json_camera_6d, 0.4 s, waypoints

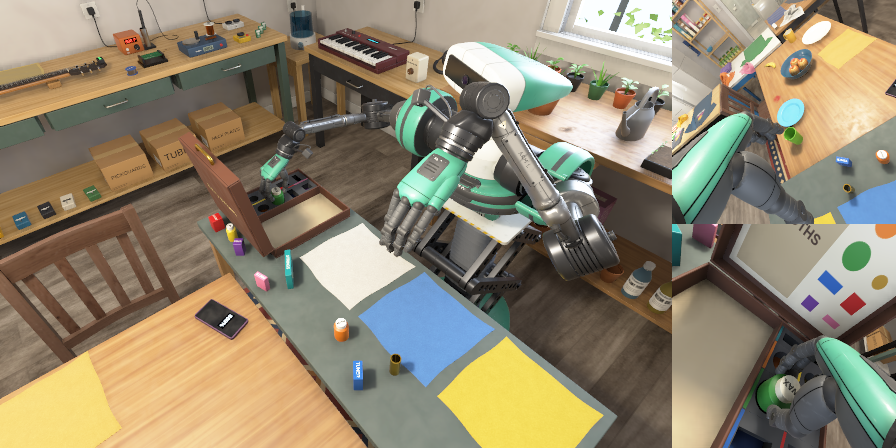R -202 -104 1404, 4 73 68, -79 44 -43, 38, tips 14 21 124, 24 72 125, 5 74 125, -10 43 56, -22 41 51. L 128 2 683, 3 73 68, 78 -44 44, 96, tips 15 12 123, 21 -106 124, 4 -106 125, -13 -107 122, -28 -104 102. Base. Camera 1717, -4 -73 -68
{"right": {"position": [-0.202, -0.104, 1.404], "rotation": [0.616, 0.518, -0.594, -0.787, 0.440, -0.434], "gripper": 0.038, "thumb": [0.014, 0.021, 0.124], "index": [0.024, 0.072, 0.125], "middle": [0.005, 0.074, 0.125], "ring": [-0.010, 0.043, 0.056], "little": [-0.022, 0.041, 0.051]}, "left": {"position": [0.128, 0.002, 0.683], "rotation": [-0.621, -0.521, 0.586, 0.783, -0.444, 0.435], "gripper": 0.096, "thumb": [0.015, 0.012, 0.123], "index": [0.021, -0.106, 0.124], "middle": [0.004, -0.106, 0.125], "ring": [-0.013, -0.107, 0.122], "little": [-0.028, -0.104, 0.102]}, "base": [0.000, 0.000, 0.000]}

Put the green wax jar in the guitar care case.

{"right": {"position": [-0.202, -0.103, 1.406], "rotation": [0.616, 0.518, -0.593, -0.787, 0.440, -0.434], "gripper": 0.023, "thumb": [0.015, 0.034, 0.121], "index": [0.023, 0.066, 0.124], "middle": [0.006, 0.067, 0.123], "ring": [-0.010, 0.044, 0.055], "little": [-0.021, 0.041, 0.052]}, "left": {"position": [0.128, 0.002, 0.683], "rotation": [-0.621, -0.521, 0.586, 0.783, -0.444, 0.435], "gripper": 0.096, "thumb": [0.015, 0.012, 0.123], "index": [0.021, -0.106, 0.124], "middle": [0.004, -0.106, 0.125], "ring": [-0.013, -0.107, 0.122], "little": [-0.028, -0.104, 0.102]}, "base": [0.000, 0.000, 0.000]}
